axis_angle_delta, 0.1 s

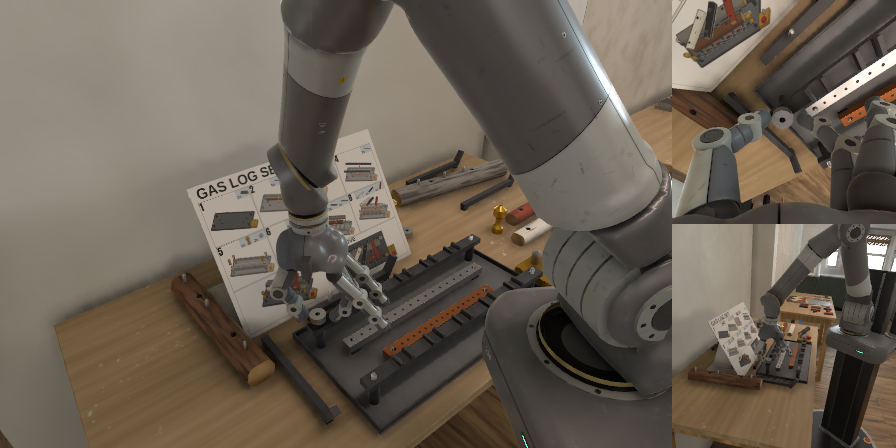R 381 -243 91, 0 1 -100, -99 14 0, 35, tips 0 -30 176, 30 110 169, 0 28 177, -30 111 168. Base. Camera 347 351 644, -1 -84 -54, -100 5 -6

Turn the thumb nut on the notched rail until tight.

position: 0.1 -0.1 0.0; rotation: -0.01 -0.02 1.00 27.5; gripper: 3.6; thumb: 0.0 0.0 0.0; index: 0.0 1.3 -1.0; middle: 0.0 0.0 0.0; ring: 0.0 1.1 -0.9
base: 0.0 0.0 0.0
